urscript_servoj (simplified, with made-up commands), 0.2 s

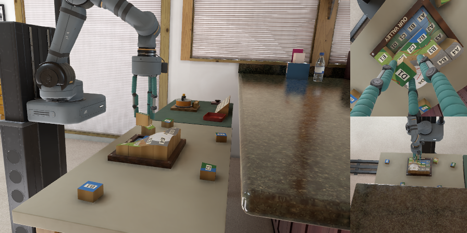R joints 66 -79 12 110 -19 68 -3, 427 -70 151, 0 0 -100, 3 100 0, 52. Torso joints 677. Base. Camera 726 -951 361, -21 95 -23, 97 22 4
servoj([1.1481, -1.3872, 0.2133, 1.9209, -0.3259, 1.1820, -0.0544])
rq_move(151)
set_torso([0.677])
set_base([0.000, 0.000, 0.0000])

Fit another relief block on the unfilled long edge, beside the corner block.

servoj([1.1628, -1.4248, 0.1566, 1.9978, -0.3223, 1.1643, -0.4351])
rq_move(228)
